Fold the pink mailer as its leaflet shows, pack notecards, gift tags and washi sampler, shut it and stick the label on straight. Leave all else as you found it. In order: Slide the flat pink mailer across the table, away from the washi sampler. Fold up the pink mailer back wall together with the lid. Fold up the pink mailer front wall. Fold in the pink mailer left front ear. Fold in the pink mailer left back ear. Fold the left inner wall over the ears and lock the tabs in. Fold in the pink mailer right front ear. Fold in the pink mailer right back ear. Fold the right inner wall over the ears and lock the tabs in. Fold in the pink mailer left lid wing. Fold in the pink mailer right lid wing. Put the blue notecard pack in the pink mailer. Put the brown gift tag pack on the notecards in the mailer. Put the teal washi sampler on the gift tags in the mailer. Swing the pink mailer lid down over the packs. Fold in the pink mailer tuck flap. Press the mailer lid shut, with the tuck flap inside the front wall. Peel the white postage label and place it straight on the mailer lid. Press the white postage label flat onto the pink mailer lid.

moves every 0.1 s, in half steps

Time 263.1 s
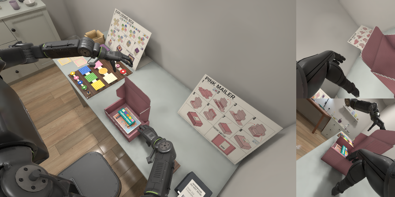C555 R503697319483595525444470577080t513489603i517589604m503591604r489590602l476588586e498633230 L475644395540592503409540493080t512510603i518411604m504411605r489410602l477415587e362624390

Ri501501500 L600468436
Rm500497502 L595482418
L588494407
L582496405
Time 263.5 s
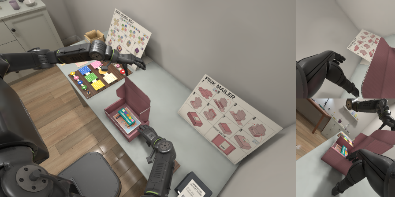C555 R504697319483595525444469577080t513489603i518589604m504591605r489590602l476588586e498633230 L491640383543590503410543493080t512510603i518411604m504411605r489410602l477415587e379629386

L576498407
Rm500496502 L568498412
L546498439
L522498467
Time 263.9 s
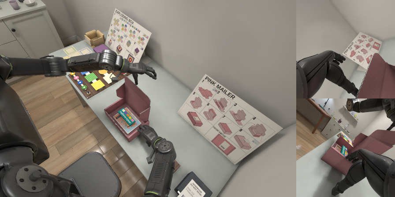C555 R504697319482595525444469577080t513489603i518589604m504591605r489590602l476588586e498633230 L504640369543590503410543493080t512510603i518411604m504411605r489410602l477415587e394634379

hold
Ri499500500m500495501
hold
Rm500495501
